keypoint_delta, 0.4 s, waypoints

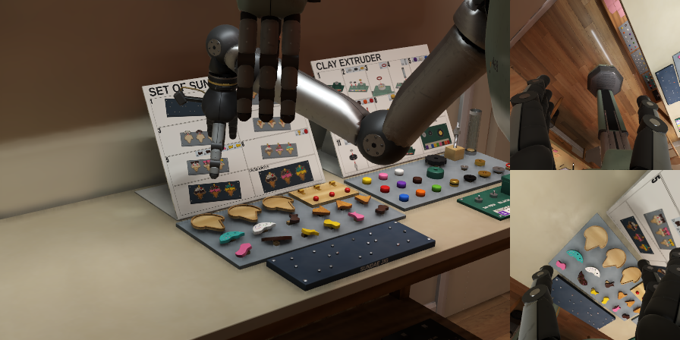R -55 596 1626, -5 100 3, 4 -3 100, 126, tips 0 -76 145, 23 103 129, 0 74 147, -23 103 129. L 24 258 934, 0 100 0, 4 0 100, 126, tips 0 76 145, 23 -74 147, 0 -74 147, -23 -74 147. Base. Camera 765, 1 36 93, 100 -4 0

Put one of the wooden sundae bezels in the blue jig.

R497513503551500523452500471t500513500i500500500m500487500r500500500 L500500500500500501500500501 B500500500
